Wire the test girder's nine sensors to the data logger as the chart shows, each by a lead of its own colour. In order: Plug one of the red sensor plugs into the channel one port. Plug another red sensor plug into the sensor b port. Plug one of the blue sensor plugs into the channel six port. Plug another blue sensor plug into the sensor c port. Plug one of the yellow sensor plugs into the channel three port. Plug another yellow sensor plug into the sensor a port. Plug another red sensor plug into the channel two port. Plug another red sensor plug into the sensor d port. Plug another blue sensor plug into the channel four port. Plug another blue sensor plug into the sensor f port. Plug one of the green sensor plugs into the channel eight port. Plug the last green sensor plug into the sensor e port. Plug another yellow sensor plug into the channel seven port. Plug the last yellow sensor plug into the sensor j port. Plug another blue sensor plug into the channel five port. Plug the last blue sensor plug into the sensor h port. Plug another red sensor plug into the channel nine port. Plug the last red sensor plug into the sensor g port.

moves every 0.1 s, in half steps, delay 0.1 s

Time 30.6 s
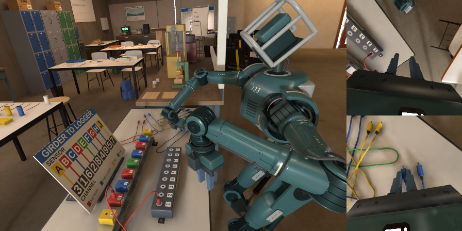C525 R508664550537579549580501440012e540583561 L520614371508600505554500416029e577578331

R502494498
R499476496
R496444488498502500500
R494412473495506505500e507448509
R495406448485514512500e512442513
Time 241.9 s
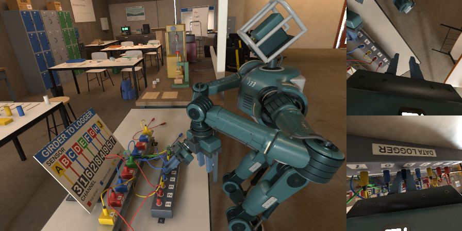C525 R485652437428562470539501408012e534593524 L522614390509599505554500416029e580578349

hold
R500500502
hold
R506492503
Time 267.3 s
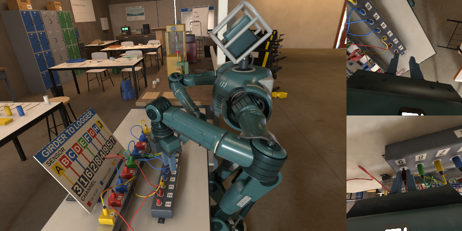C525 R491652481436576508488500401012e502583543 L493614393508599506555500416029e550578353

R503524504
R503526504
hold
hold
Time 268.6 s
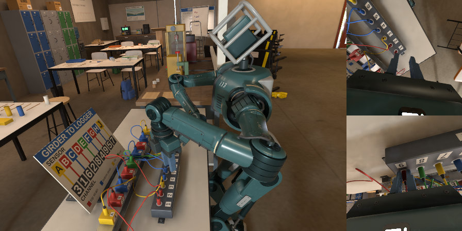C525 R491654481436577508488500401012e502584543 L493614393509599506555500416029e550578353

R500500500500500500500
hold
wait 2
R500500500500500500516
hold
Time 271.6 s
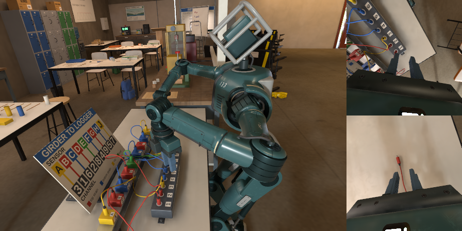C525 R484642548508584554599500486028e513571582 L493614393508599506555500416029e550578353

R495558525512486500500
R497536510
R500516502
hold
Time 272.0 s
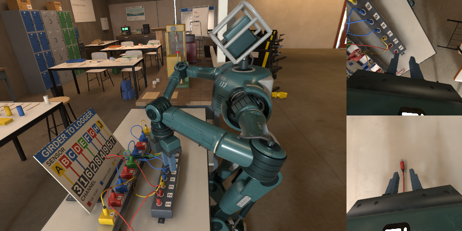C525 R483652553503579562600500495028e511576580 L493614393508599506555500416029e550578353

hold
hold
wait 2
R499506508
R496514519500502500500
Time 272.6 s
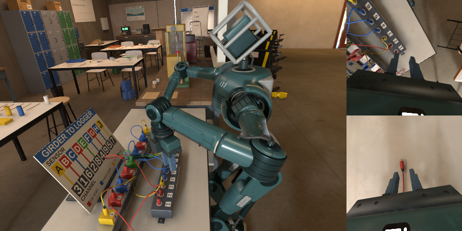C525 R483652553503579562600500496028e511576580 L493614393508599506555500416029e550578353

R496526533500506500500
R497534541500508500500
R497538539500506500500
R498536529500504500500
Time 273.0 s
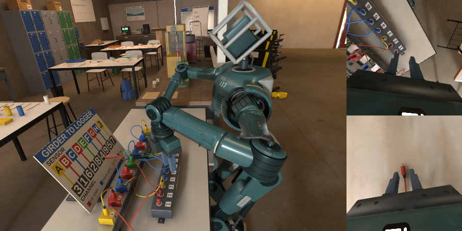C525 R482658561505579561600500491028e513579583 L493614393508599506555500416029e550578353

R498528516
R499520506
R500510502
R500504500
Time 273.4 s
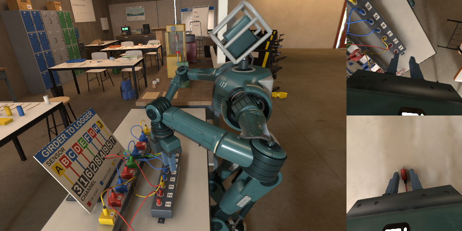C525 R482664564506579561599500490028e514582584 L493614393508599506555500416029e550578353

hold
hold
R500502500500500500471
hold
hold
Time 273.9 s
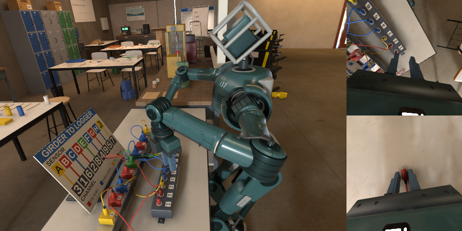C525 R481664564506579562599501490018e514582584 L493614393508599506555500416029e550578353

hold
R502502500
hold
R501492496
R501474490
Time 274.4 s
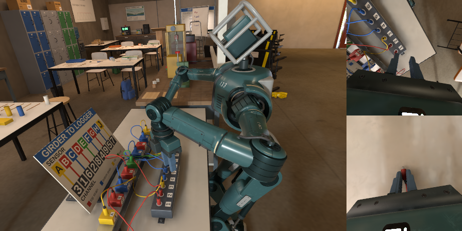C525 R481664564506579562599501490012e514582584 L493614393508599506555500416029e550578353

R495442480498502500500e497462494
R494410469496504501500
R492390459492508501500
R490384455488514502500
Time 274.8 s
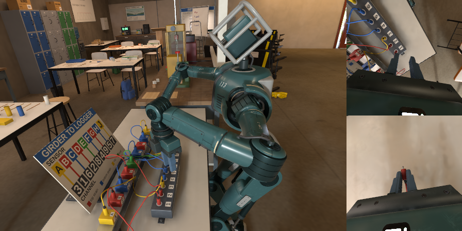C525 R481652559506580560599500489012e514575584 L493614393509599506555500416029e550578353

R488382455484518502500e506428487
R484384454478524503500
R481386450475528507500
R481392446471530510500
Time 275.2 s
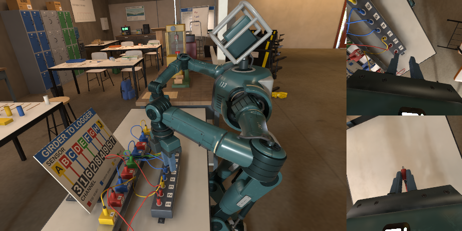C525 R479629551511585551598501478012e515562582 L493614393509599505555500416029e550578353

R477406436467536512500
R474426425462542519500
R470452415459548526500
R468478411460552530500e502496502
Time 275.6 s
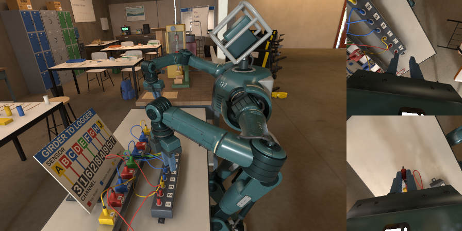C525 R474607537513596526589500454012e516555581 L493614393508599506555500416029e550578353

R465496408462552535500e502496502
R465502406465552541500e502498502
R465504404468552545500e499496496
R463504404472552548500
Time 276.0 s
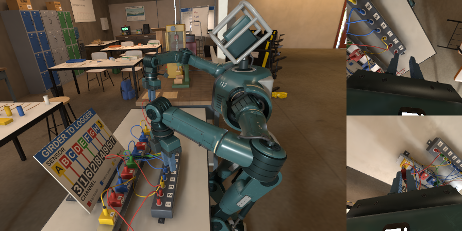C525 R466602515488599493560501420012e517554580 L493614393509599506555500416029e550578353

R463506406476552550500
R463508404483552551500
R463516406489552552500
R463528408493550553500
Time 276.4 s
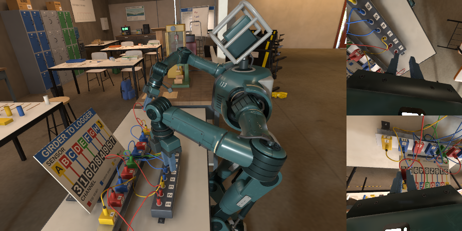C525 R458603494450586489523501403012e513551571 L493614393508599505555500416029e550578353

R469554421496542549500e470514367
R478590444501530534500e472544385
R488604467503516520500e477560420
R496594488501506510500e484554458
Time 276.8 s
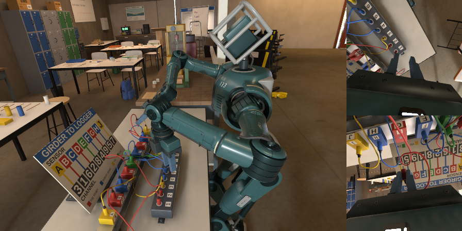C525 R452612478425566505493500400012e506555544 L493614393509599505555500416029e550578353

R502568498e491536481
R500536500e495522493
R500514500
hold
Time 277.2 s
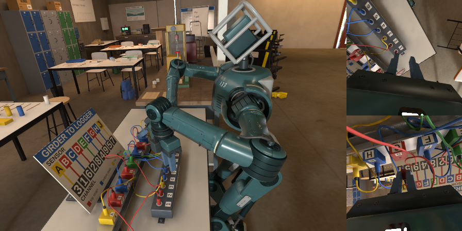C525 R451630476422561510488500401012e504563538 L493614393508599505555500416029e550578353

hold
R500502500
hold
hold
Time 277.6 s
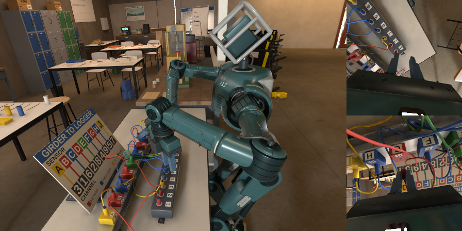C525 R451630476422562510488500401012e504564538 L493614393508599506555500416029e550578353

hold
R503514504
R503528506
R503524504
R500514500
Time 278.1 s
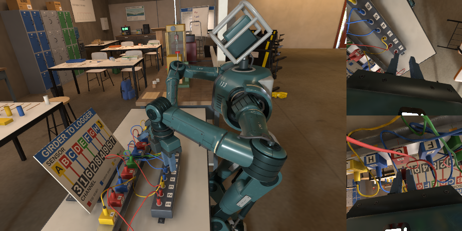C525 R451634476422562510488500401012e503566538 L493614393508599506555500416029e550578353

R502514500
R502516500
R502522502
R502528502e499510494
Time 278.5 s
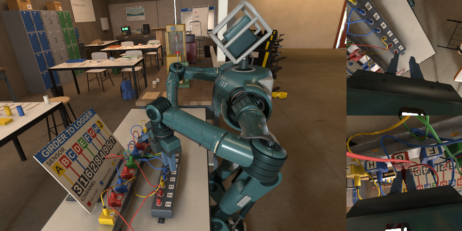C525 R452636476422561510488500401012e503568537 L493614393508599506555500416029e550578353

R503532504
R504532503
R504528503
hold
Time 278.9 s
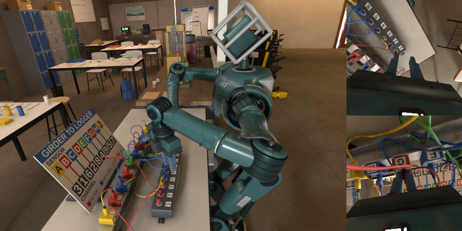C525 R452638476420559509488499401012e503569536 L493614393508599506555500416029e550578353

hold
R502518502
R500506502
R500500500
R500496500
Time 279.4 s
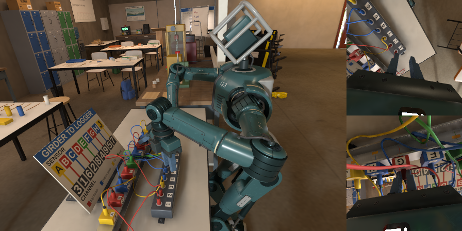C525 R452638476421560509488500401012e503568537 L493614393508599506555500416029e550578353

hold
hold
R500496502500500500516
hold
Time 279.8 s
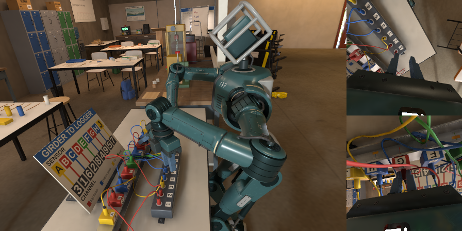C525 R451638476422562510488500401012e503568537 L493614393509599506555500416029e550578353

R502498500
hold
R508492499
R518478498
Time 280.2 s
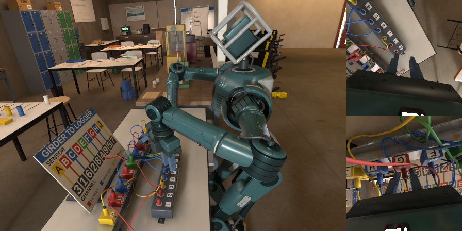C525 R452637476422562510488500401028e503568537 L493614393508599506555500416029e550578353

R532452496e506466503
R548420494e513442506
R549402505500502498500e517434522
R538402531499506492500e520436544
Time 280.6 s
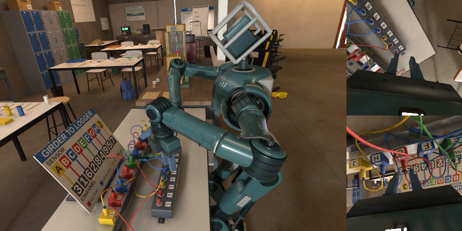C525 R459627476422562509488500401028e504560539 L493614393509599506555500416029e550578353

R535424564498512484500e521448566
R543460595495516478500e520468590
R551490612495518474500e522486604
R554502616494520473500e529496607
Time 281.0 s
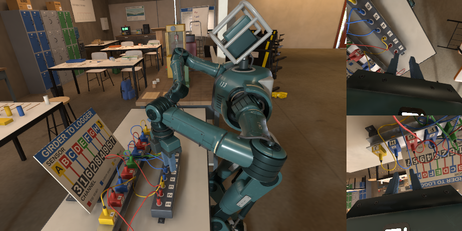C525 R468611488429569514481500402028e509549553 L493614393509599506555500416029e550578353

R554506618494522471500e535504608
R554506618492522471500e545508613
R554506618490520473500e558512613
R554506616490520473500
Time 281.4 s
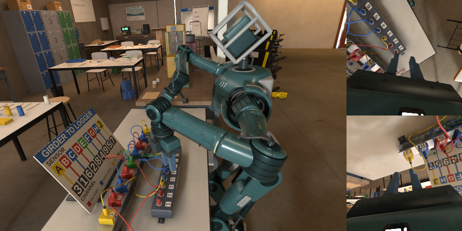C525 R478611510445582518468500405028e517549577 L493614393508599506555500416029e550578353

R556506616490520473500
R556506618488520473500
R554506618486520474500
R554506616486522474500e610540580
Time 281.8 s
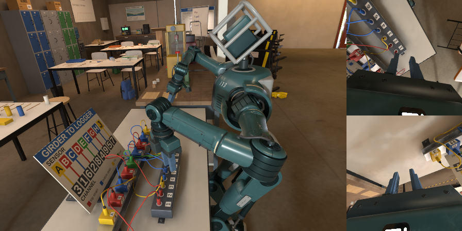C525 R490612536464592518455500411028e535555601 L493614393509599506555500416029e550578353

R556506616486522474500
R556504616485520476500
R554504616485520476500
R554506616483520476500
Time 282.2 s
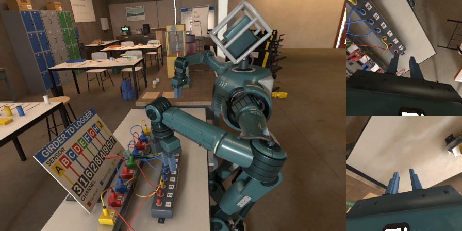C525 R504613564486599509440499420028e560566617 L493614393509599506555500416029e550578353

R553506612483520476500
R551506606483518480500
R539504583488514485500
R525504549493508491500
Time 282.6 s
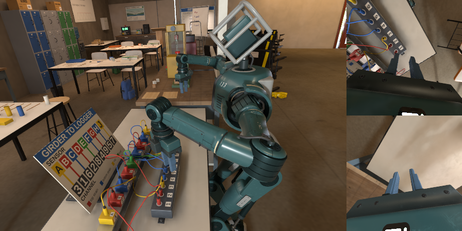C525 R513613585501600498431499428028e580577620 L493614393508599506555500416029e550578353

R509502521497504494500
hold
R500502502
hold
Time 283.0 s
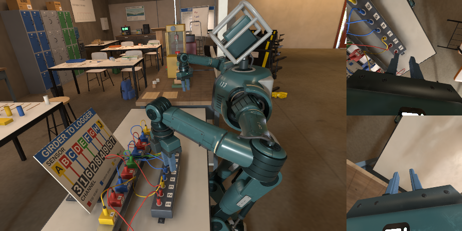C525 R518613595506599492427499432028e584579620 L493614393508599506555500416029e550578353

hold
R500500500
hold
hold
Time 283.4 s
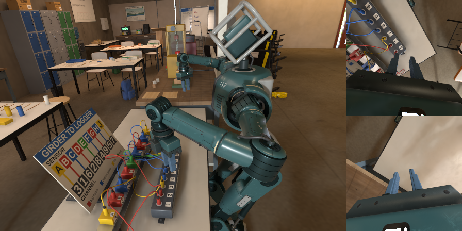C525 R518614595507600493427500432028e584579620 L493614393508599506555500416029e550578353

hold
hold
hold
hold
